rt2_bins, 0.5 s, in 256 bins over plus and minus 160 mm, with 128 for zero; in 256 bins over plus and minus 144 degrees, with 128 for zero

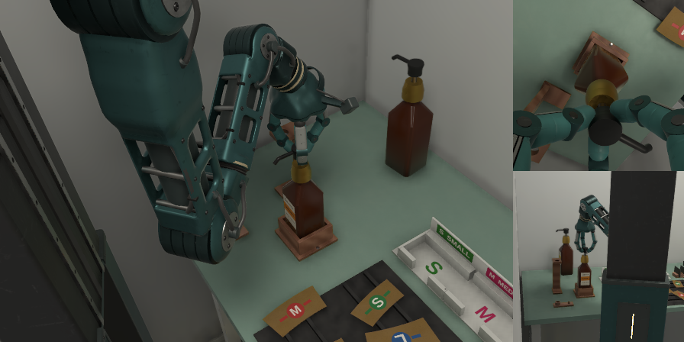R 276 231 235, 0 0 -100, -94 -34 0, 16, tips 0 -12 150, 18 10 151, -14 8 150. Base. Camera 125 -483 872, 7 73 -68, 97 -19 -11

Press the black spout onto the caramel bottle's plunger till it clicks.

0 128 128 128 128 128 128 221 128 105 142 159 146 152 97 141 151 128 128 128
